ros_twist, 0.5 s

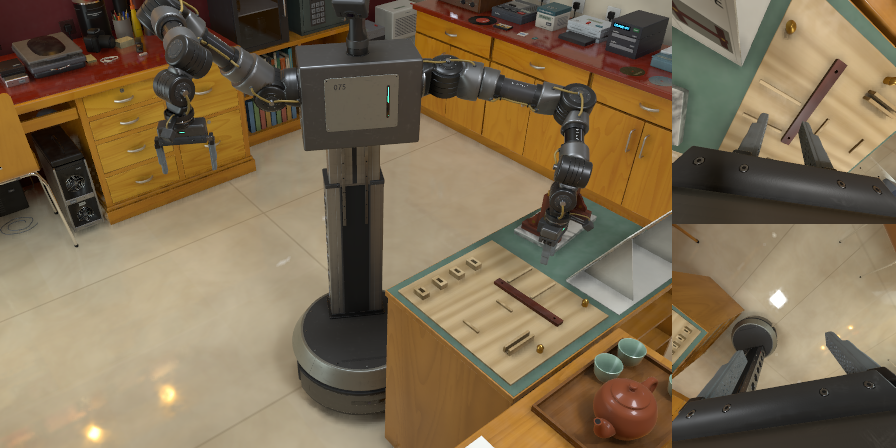R 421 -471 544, 0 0 -100, 0 -100 0, 110. L 428 510 146, 4 -5 -100, 74 -67 6, 44. Base. Camera 1785 -226 1332, -80 7 -59, 11 99 -3

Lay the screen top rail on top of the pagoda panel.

right_twist: {linear: {x: 0.000, y: 0.000, z: 0.000}, angular: {x: 0.00, y: 0.00, z: 0.00}}
right_gripper: {position: 0.110}
left_twist: {linear: {x: 0.127, y: -0.077, z: -0.092}, angular: {x: 0.10, y: 0.06, z: -0.52}}
left_gripper: {position: 0.044}
cmd_vel: {linear: {x: 0.000, y: 0.000}, angular: {z: 0.000}}
